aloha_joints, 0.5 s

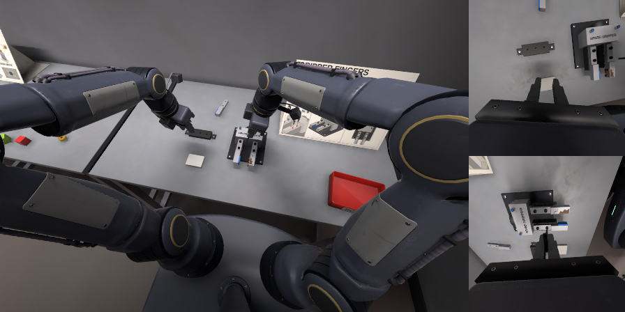R joints -46 33 -15 92 0 59 121, 423 48 172, 4 20 -98, -100 -5 -5, 4. L joints 16 -1 11 116 -14 49 -12, 397 267 169, 26 -12 -96, -22 -97 6, 23. Torso joints 525. Base. Head 13 58. Camera 39 16 644, 51 12 -85, 23 -97 0
[0.281, -0.018, 0.196, 2.020, -0.248, 0.864, -0.210, 0.21, -0.811, 0.568, -0.254, 1.609, -0.008, 1.026, 2.108, 0.04, 0.525, 0.000, 0.000, 0.000, 0.229, 1.019]

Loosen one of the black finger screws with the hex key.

[0.265, 0.036, 0.209, 1.968, -0.422, 0.938, 0.139, 0.21, -0.906, 0.742, -0.427, 1.460, -0.010, 1.174, 2.617, 0.00, 0.525, 0.000, 0.000, 0.000, 0.228, 1.018]
